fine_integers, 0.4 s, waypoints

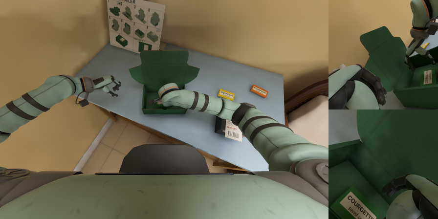R 446 -9 817, 0 -2 -100, 100 1 0, 73, tips 13 -2 104, 18 82 105, 3 85 105. L 438 213 902, 9 -44 -89, -64 66 -39, 9, tips 13 -6 104, 16 -26 76, 5 -28 75. Base. Head 0 57. Camera 129 2 1339, 42 0 -91, 0 -100 0
44607,-920,81709,21972,22285,-158,7259,1324,-194,10424,1777,8191,10496,334,8459,10473,43786,21339,90179,10550,-27872,7028,879,1272,-565,10447,1609,-2633,7598,457,-2777,7484,0,0,0,6,9997

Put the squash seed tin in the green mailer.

44041,-9093,85385,21975,22273,-243,7026,1226,-185,10423,1780,8135,10514,331,8103,10476,43717,21286,90200,10556,-27885,7016,911,1264,-555,10444,1606,-2625,7584,541,-2857,7542,-10,3,-2,7,9997
